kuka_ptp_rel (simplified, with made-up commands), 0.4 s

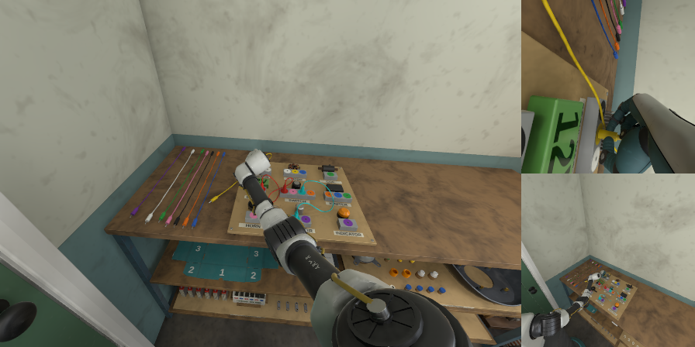R joints 48 24 49 -13 -43 -24, 656 -581 33, 9 -74 -67, 100 9 4, 0, tips 16 36 106, 18 58 109, 7 45 62, -11 43 56, -22 42 51. Torso joints 309. Base. Head -41 34. Camera 90 -63 561, 59 -54 -60, -65 -76 4

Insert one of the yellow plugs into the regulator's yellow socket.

PTP_REL {A1 -0.75, A2 -0.10, A3 3.14, A4 0.38, A5 -2.41, A6 -0.37}
GRIP(24.3)
SET_thumb({thumb_x -5.9, thumb_y -44.4, thumb_z 21.1})
SET_index({index_x -8.9, index_y 45.8, index_z 21.5})
SET_middle({middle_x 0.0, middle_y 0.4, middle_z 9.1})
SET_ring({ring_x 0.6, ring_y -3.5, ring_z 9.5})
SET_little({little_x 0.3, little_y -2.1, little_z 7.2})
